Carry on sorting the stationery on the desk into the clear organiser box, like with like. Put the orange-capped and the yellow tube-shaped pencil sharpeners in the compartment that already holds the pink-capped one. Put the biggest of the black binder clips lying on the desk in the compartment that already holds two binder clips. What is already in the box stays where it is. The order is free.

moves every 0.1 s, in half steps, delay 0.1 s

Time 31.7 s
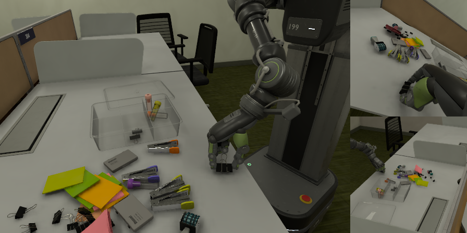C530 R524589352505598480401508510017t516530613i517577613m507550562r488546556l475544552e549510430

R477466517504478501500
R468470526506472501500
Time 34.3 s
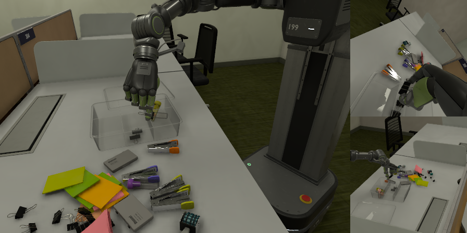C530 R478572387490599506498506400019t517528614i517577613m507550563r488547557l474545552e522509472

R477506519499480506500t500508498i500494500
R486510514499486504500t501512497i501491500m500500499r500500499l500500499
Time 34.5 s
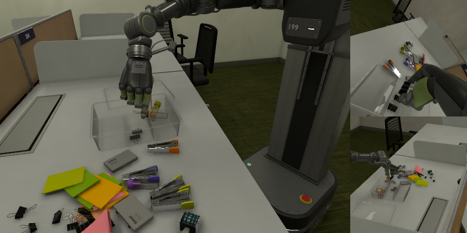C530 R474573390488599504507505400019t517528614i517577613m507550565r488547558l474544553e522511472

Rt501512497i501490500m500500498
R500500502t501511497i501491500m500500498r500500498
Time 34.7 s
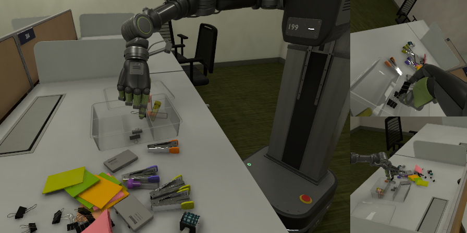C530 R473574391487599504511505401018t517529613i517576613m507550565r488547558l474545553e523512471

Rt501509498i501494500m500500498l500501499
Rt501507498i500496500r500501499
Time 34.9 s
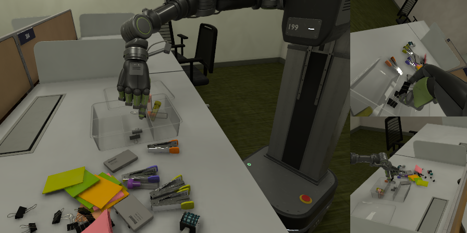C530 R473574391487599504511505401018t517528614i517575613m507550563r488547557l474545552e523513471

Rt501505499i500498500m499500500
R502506500501498504500t501504499i500499500m500500502r500500501l500499501
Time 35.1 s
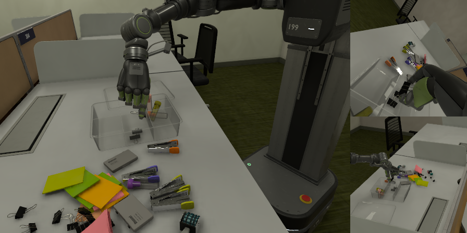C530 R473574391487599504511505401019t517528614i517576613m507550563r488547556l474545552e523513471

R502522500503496508500m500500503r500499503l500499502
R504538503503494510500t500507498i500496500
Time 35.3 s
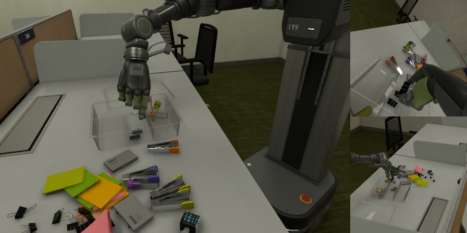C530 R473575391485599504512506401019t517528614i517577613m506550564r488547557l474545552e523513471

R504544501502492512500t501511497i501492499m500500501r500500501
R504542501503494510500t501512497i501490500m500500498r500501498l500501499
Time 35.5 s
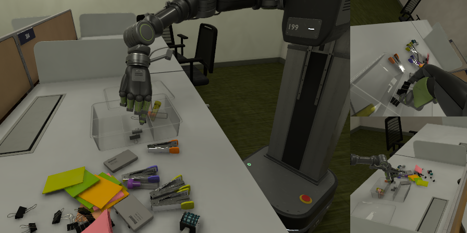C530 R473579391481598505514507401018t517529613i517577613m506550565r488547559l474544553e523514471

R502530500i501490500r500500498
R502522500t501512497m500500498r500500498l501500498
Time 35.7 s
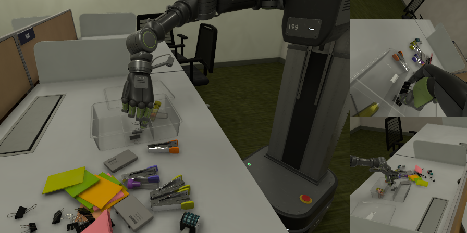C530 R473584391478597505516509402017t517530613i517577613m507550564r488547558l474545553e523515471

R502512500i501489499m500500498r500501498l500500498
R502506498t501507498i500495500m500500499r500500499l500500499
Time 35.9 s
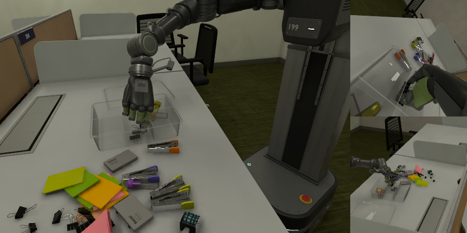C530 R473586391478597505516509402018t517529614i518576613m507550563r488547557l474545552e523517470

Rt500501500i500502500m500500501r500500501l500500501
Ri500503500l500500501
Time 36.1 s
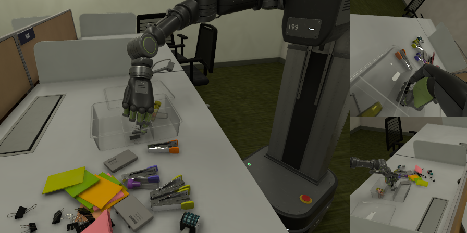C530 R473586391478597505516509402019t516527614i517575613m507550562r488547556l474545551e523517470

Rt501500500i500503500l500500501
Rt501499499i500503500
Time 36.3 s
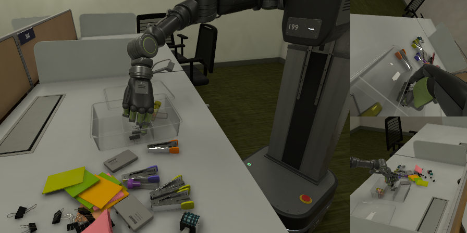C530 R473586391478597505516509402020t516527614i518577613m507550563r488547557l474545552e523517470

Rt500498499i499504500
Rt500492499i499506499m500500502r500499502l500499502
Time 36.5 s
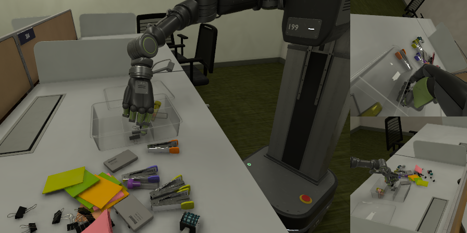C530 R473586391478597505516509402022t517527613i518579613m507550564r488547557l474545552e523517470

Ri499504500r500499504l500499503
Ri500501500l500500503
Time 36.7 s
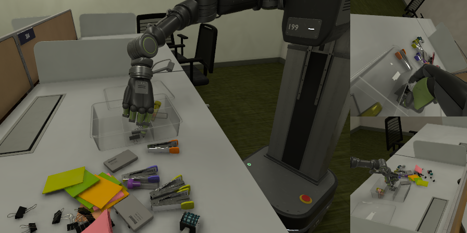C530 R473586391478597505516509402027t517523613i517581613m507550565r488547558l474544553e523517470

Rm500500502r500500504l500500504
hold
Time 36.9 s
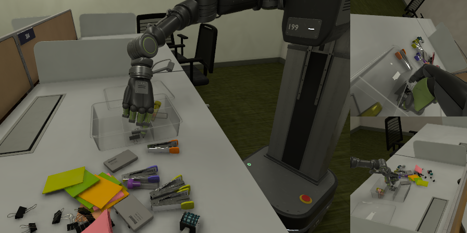C530 R473586391478597505516509402030t517519613i517582613m507550565r488546561l474544555e523517470

Rm500500502
Rm500500502r500500501
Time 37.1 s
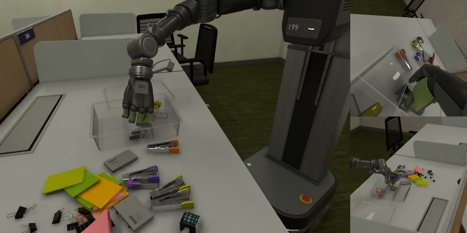C530 R473586391478597505516509402030t517519613i517581613m507550567r488546563l474544558e523517470

hold
Rm500500502
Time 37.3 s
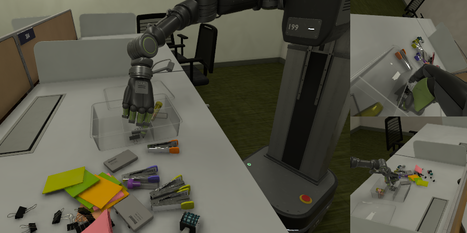C530 R473586391478597505516509402030t517519613i517581613m507550568r488546563l474544558e523517470

Rt499500501
Rm500500502
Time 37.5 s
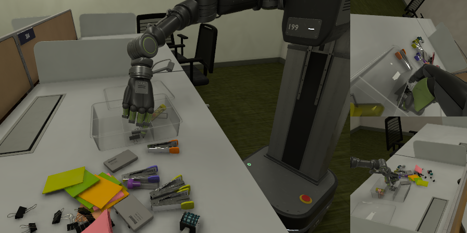C530 R473586391478597505516509402030t517519613i517581613m507550569r488546563l474544558e523517470

hold
R502492500
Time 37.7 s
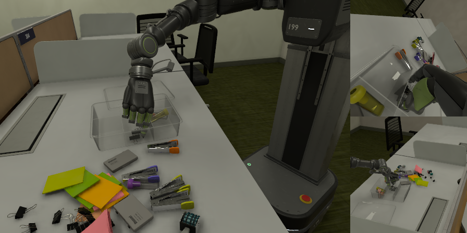C530 R473586391478597505516509402030t516519613i517581613m507550570r488546563l474544558e523517470

R504480501
R504462501
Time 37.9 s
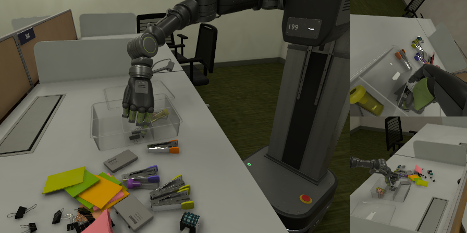C530 R473586391478597505516509402030t516519614i517581613m507550570r488546563l474544558e523517470

R502444500e496482514
R507428505498500498500t500495500i499504500
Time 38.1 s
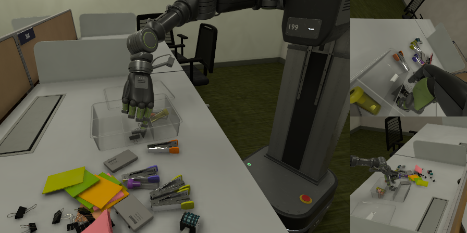C530 R473581391478597505516509402030t516519614i517581613m507550570r488546563l474544558e523515471

R520416515499500496500t500492500i499507499
R531410525499500494500
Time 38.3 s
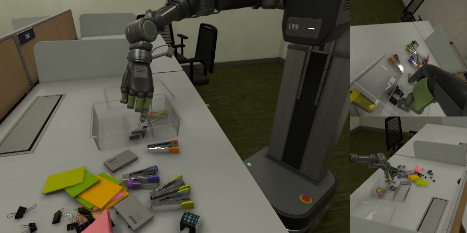C530 R474574392479598504516508402033t516517614i517583613m507550570r488546563l474544558e522513473

R540412530499500492500i500505499
R544422533499500490500
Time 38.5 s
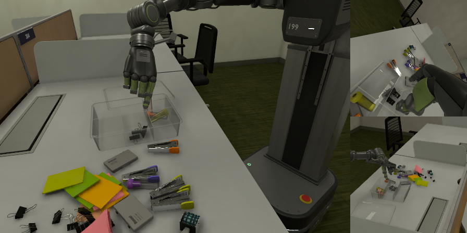C530 R477564395480598504516507402040t516512614i516587612m507550571r488546563l474544558e522508479

R542434532499500492500
R536456529499500494500
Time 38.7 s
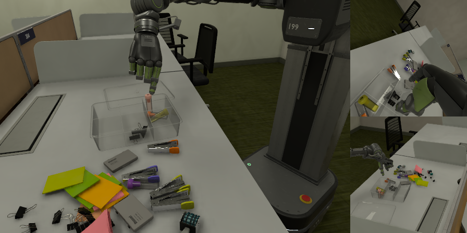C530 R481557398484599503516506401040t516511614i517586612m507550571r488546563l474544558e522504485

R529480522
R520496513501500496500
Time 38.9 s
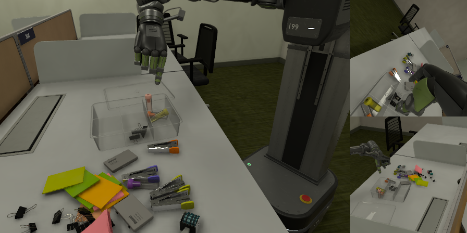C530 R485553401485599503516505401040t516511614i517585613m507550571r488546563l474544558e523502490

hold
hold
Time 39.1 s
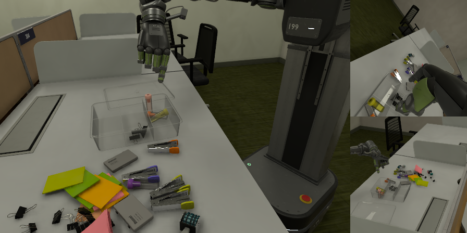C530 R486553402486599503516505401040t516511614i517585613m507550571r488546563l474544558e523501492

hold
hold
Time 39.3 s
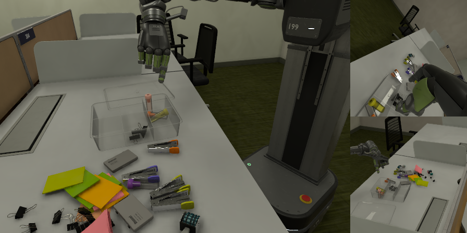C530 R486553402486599503516505401040t516511614i517585613m507550571r488546563l474544558e523501492

hold
hold
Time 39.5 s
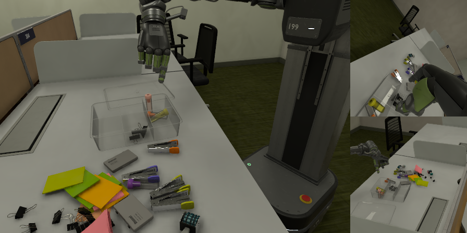C530 R486553402486599503516505401040t516511614i517585613m507550571r488546563l474544558e523501492

hold
hold
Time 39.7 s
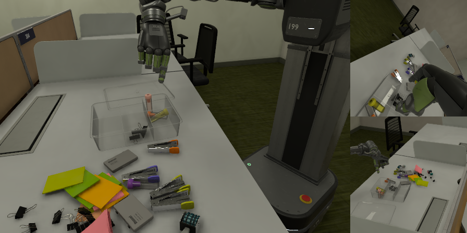C530 R486553402487599503516505401040t516511614i517585613m507550571r488546563l474544558e523501492

hold
hold
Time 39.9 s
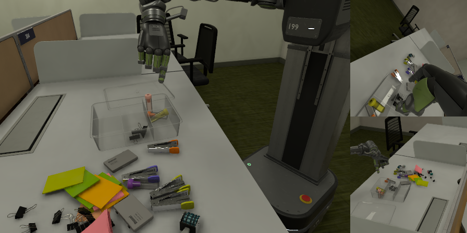C530 R486553402487599503516505401040t516511614i517585613m507550571r488546563l474544558e523501492

done
